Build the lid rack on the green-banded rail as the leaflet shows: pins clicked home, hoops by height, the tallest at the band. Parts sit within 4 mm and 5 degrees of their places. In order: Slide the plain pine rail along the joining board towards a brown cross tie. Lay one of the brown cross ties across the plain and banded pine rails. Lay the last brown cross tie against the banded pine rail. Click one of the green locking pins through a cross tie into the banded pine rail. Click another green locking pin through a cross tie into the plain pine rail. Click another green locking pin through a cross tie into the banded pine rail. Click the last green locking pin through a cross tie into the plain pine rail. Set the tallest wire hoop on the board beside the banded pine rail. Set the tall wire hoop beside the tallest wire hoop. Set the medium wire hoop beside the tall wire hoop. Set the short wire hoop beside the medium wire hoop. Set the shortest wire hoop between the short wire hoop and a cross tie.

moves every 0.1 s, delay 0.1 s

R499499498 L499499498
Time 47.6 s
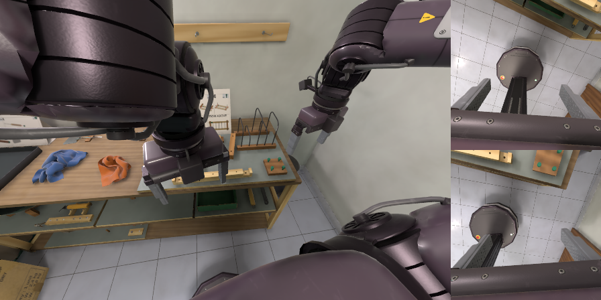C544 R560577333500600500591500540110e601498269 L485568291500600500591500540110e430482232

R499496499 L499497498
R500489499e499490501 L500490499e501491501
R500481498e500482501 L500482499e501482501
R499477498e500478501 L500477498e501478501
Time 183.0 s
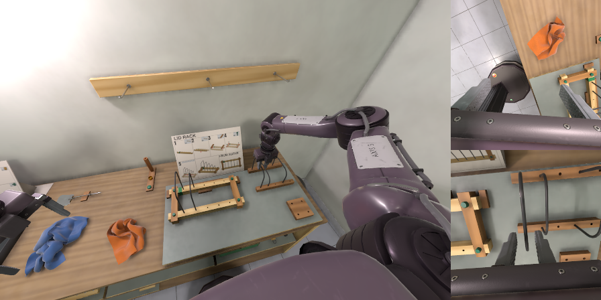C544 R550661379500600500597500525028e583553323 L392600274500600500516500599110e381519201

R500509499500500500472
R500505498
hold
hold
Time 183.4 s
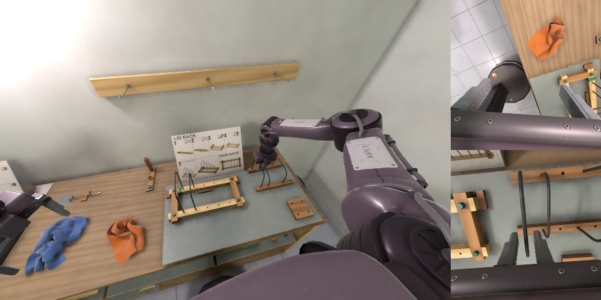C544 R549664379500600500597500525017e582555324 L392600274500600500516500599110e381519201

hold
hold
R501498499
R501491499
R500481499
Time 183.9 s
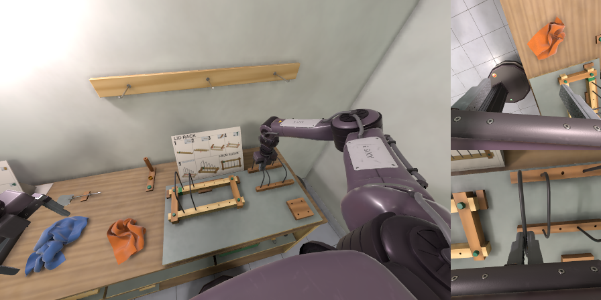C544 R550664379500600500597500525005e582555324 L392600274500600500516500599110e381519201

R499471499
R495467496
R476475488e497487502
R455486480
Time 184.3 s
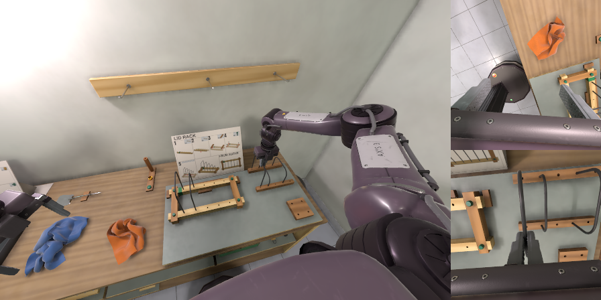C544 R549654379500600500597500525005e585551322 L392600274500600500516500599110e381519201

R444494476
R442498475
R443499475e469501511
R444499475e465500511
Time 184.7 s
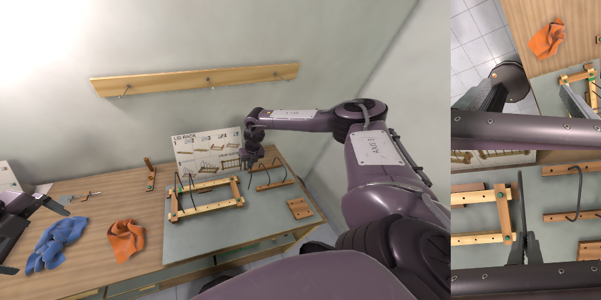C544 R527650369500600500597500525005e578550325 L392600274500600500516500599110e381519202

R444498475
R444499475
R444499475
R444499475e454503504
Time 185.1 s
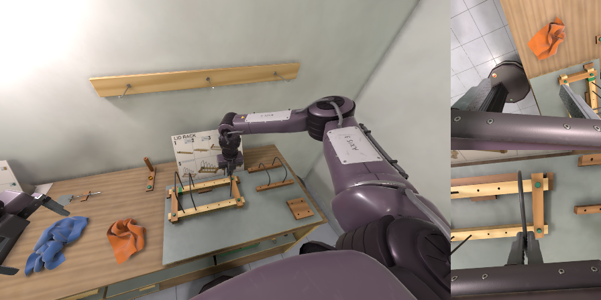C544 R502650359500600500597500525005e563550329 L392599274500600500516500599110e381519201

R449499477
R457501480
R473506487
R488510494
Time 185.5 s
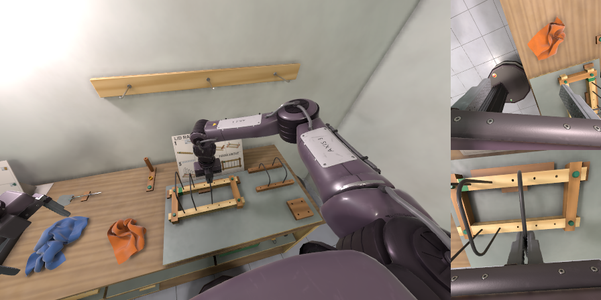C544 R480651348501600500597500525005e545553330 L392600274500600500516500599110e382520202

R498508498
hold
hold
R501499499
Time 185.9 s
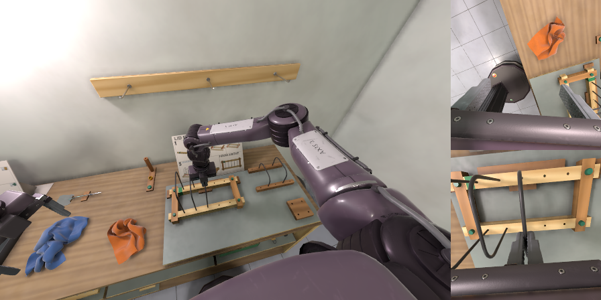C544 R476654347500600500597500525005e542555329 L393600274500600500516500599110e382519201

hold
R501503499500501500500
R502508499500502500500
R502509499
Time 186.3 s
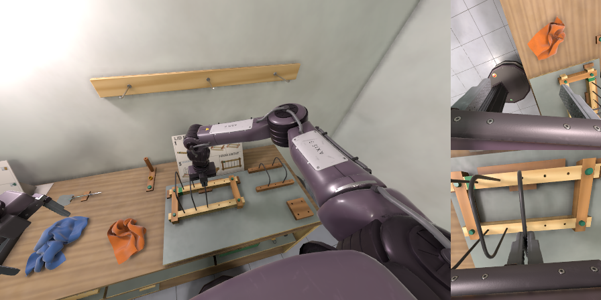C544 R476654347500600500597500524005e542555329 L392600274500600500516500599110e382520202

R502508500
R501504500
hold
hold
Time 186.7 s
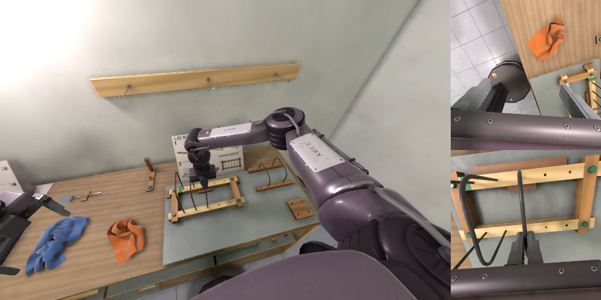C544 R476658347500600500597500523005e541558329 L392600274500600500516500599110e382520201

hold
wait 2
R503498500
hold
hold
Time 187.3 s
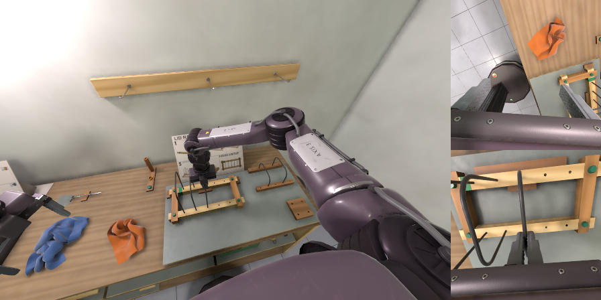C544 R476658347500600500597500523005e541557329 L392600274500600500516500599110e382520201

hold
R500504498
R498508498
R498510498
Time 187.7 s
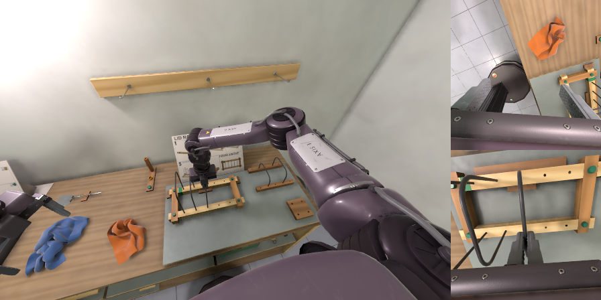C544 R476659347500600500597500523005e541558329 L392600274500600500516500599110e382520202

R498508498
R499505499
R500501499500500500523
hold
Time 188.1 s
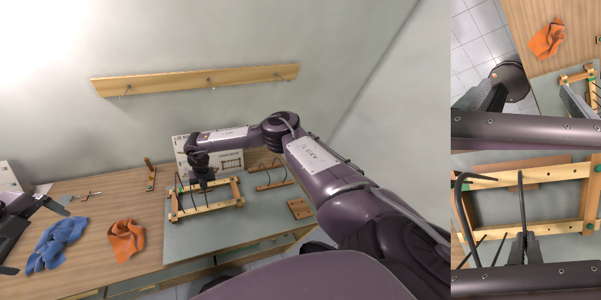C544 R474662347500600500597500523005e539560329 L392600274500600500516500599110e382520201

hold
hold
hold
hold
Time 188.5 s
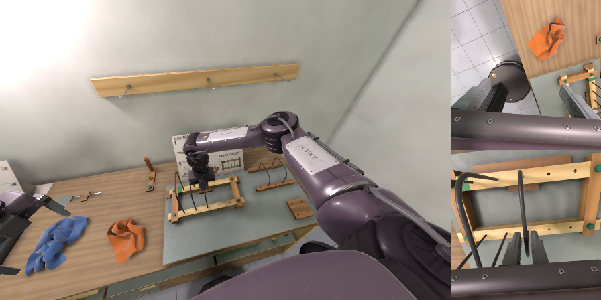C544 R474662347501600500597499523022e538560329 L392600274500600500516500599110e382520202

hold
hold
R502488499
R505478500e505487502
R519477506e517484503 L502499499
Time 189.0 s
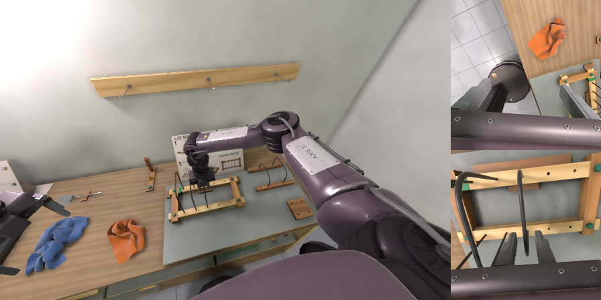C544 R474661347501600500597499523028e539559329 L392600274500600500516500599110e382520201

R535481512e530487503
R548489517e538491502
R555496518e542493499 Le501497504
R557499519e540496497
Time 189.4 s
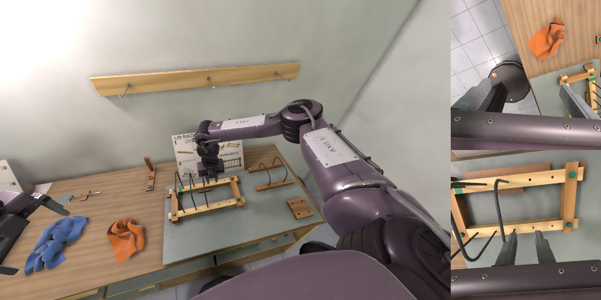C544 R488651352500600500597500523028e552552330 L393599274500600500516500599110e382519202

R557500519e538496495
R557501519e536498493
R556499519e534496492
R556499519e531497491
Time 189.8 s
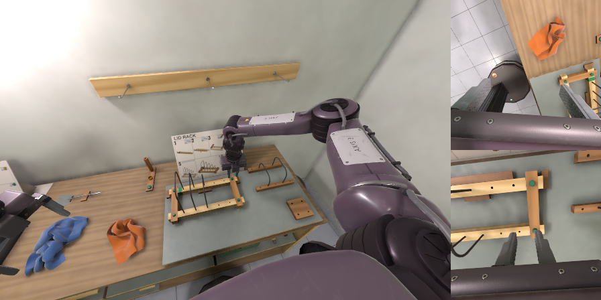C544 R512652361500600500597500523028e570551328 L392599274500600500516500599110e381519201

R556499519e527499490
R556500519500499500500e523500490
R556499519e520497491
R555499519
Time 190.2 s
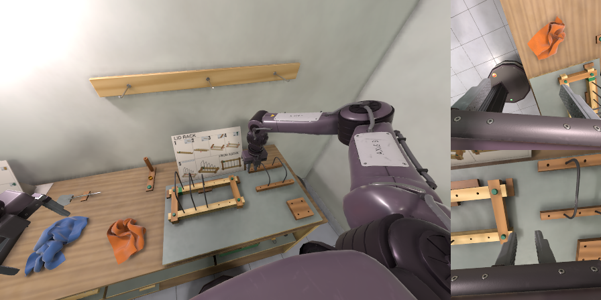C544 R536652370500600500597500524028e584550323 L392599274500600500516500599110e381519201

R555500519
R555500518
R556499519
R556499519
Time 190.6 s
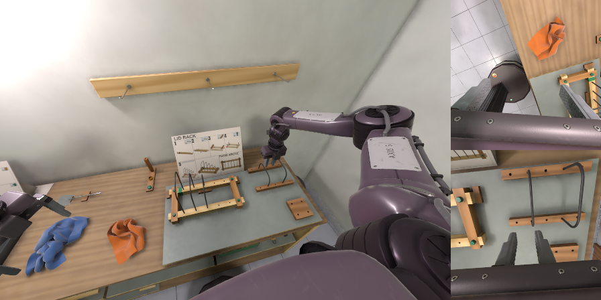C544 R560653379500600500597500524028e590551319 L392600274500600500516500599110e381519202

R552501518
R538512512
R522523507
R510524502
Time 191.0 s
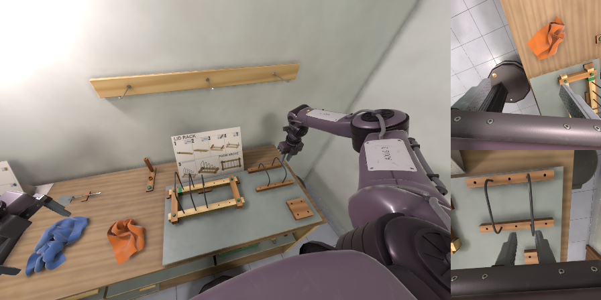C544 R582656387499600500597501524028e589554320 L392600274500600500516500599110e381519202

R502518499
R499509498
hold
hold
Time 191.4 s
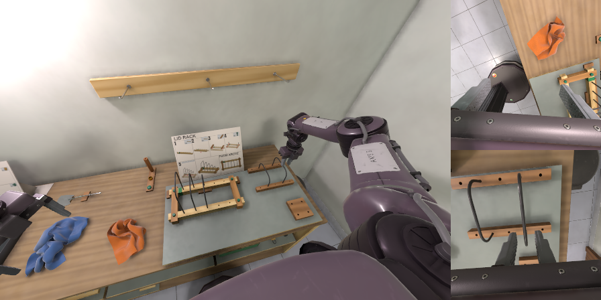C544 R585664388500600500597500524028e586559321 L392600274500600500516500599110e381519201

hold
hold
hold
R499499498
R498498497
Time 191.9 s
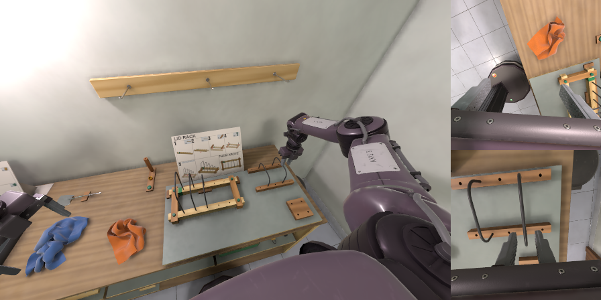C544 R585664388500600500597500524028e586559321 L392600274500600500516500599110e381519202

hold
hold
hold
R500505499
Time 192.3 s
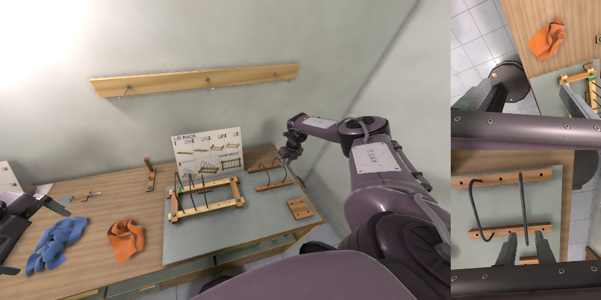C544 R584664388500600500597500524028e587559321 L392600274500600500516500599110e381519202

R499511500
R499513499
R500513499
R500512499
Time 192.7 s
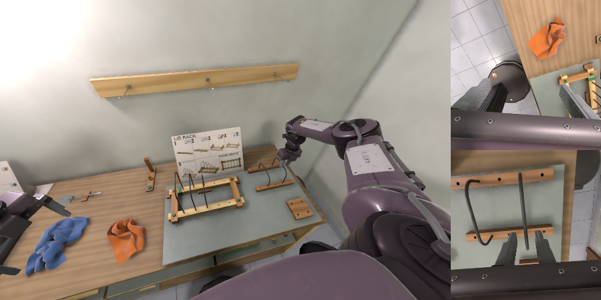C544 R584668388500600500597500524028e584561322 L392600274500600500516500599110e381519202

R499509498500499500472
R500504498
R500501498501500500500
hold
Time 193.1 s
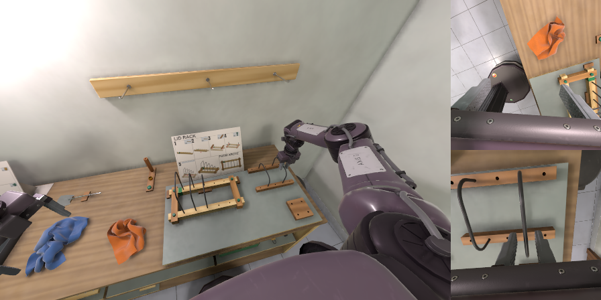C544 R584673388500600499597500525022e582565322 L392600274500600500516500599110e381519201

hold
hold
R500497498
R500490499
R500482499
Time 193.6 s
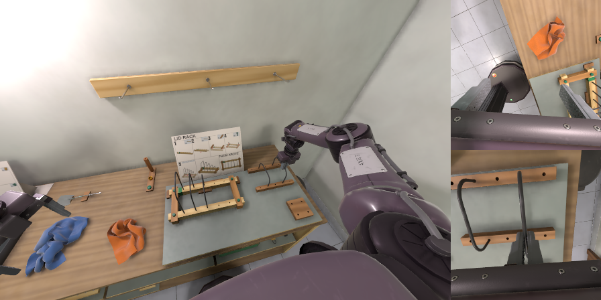C544 R584673388500600500597500525005e583564322 L392600274500600500516500599110e381519201

R500474498
R499466498
R497455497
R492449495
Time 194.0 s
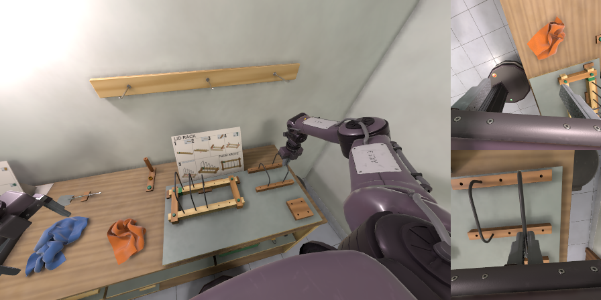C544 R584662388500600501597500525005e587558320 L392600274500600500516500599110e381519201

R475459489e510479494
R457475482e505485496
R447488478e499493500
R444496477e494498504
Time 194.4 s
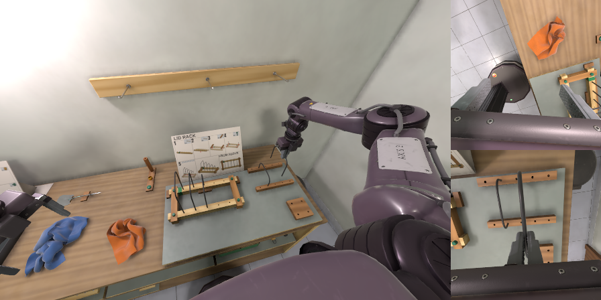C544 R573644384500600501597500525005e593548317 L392599274500600500516500599110e381519202

R444501478e488499508
R445503478
R445505477
R445506477
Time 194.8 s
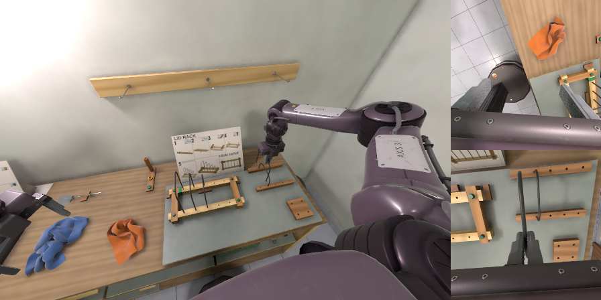C544 R550645375501600500597499525005e591548319 L392600274500600500516500599110e381519202

R445508478
R446510478e468505515 Le501499503
R446511478e466504515
R447511478e463506513
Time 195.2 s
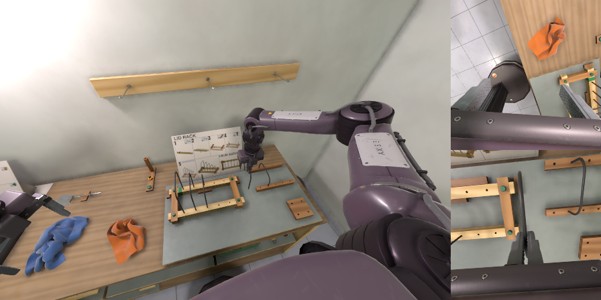C544 R525649365500600500597500525005e580550324 L392600274500600500516500599110e381519202

R447512478
R448512479
R453510481
R460510483
